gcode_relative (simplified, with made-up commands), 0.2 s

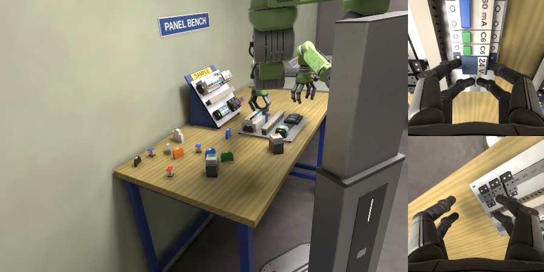R 452 -319 131, 0 0 -100, -2 100 0, 72, tips 18 -45 146, 18 44 147, -18 44 146, -18 -44 146. L 575 -124 80, 0 0 -100, 87 49 0, 46, tips 18 28 145, 18 -34 146, -18 -9 140, -18 9 140. Base. Camera -576 737 614, 83 -36 -42, -44 -89 -10

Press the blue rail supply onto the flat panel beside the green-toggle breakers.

T1 G91 G1 X0.1 Y0.5 Z-0.1 A0.0 B0.0 C0.2 S72.6
T2 G91 G1 X0.1 Y0.4 Z13.3 A0.0 B0.0 C0.0 S68.2
T2 M100 (thumb) 0.6 9.4 0.8
T2 M100 (index) 0.0 -4.2 0.0
T2 M100 (middle) 0.0 -17.5 3.4
T2 M100 (ring) 0.0 17.0 3.4
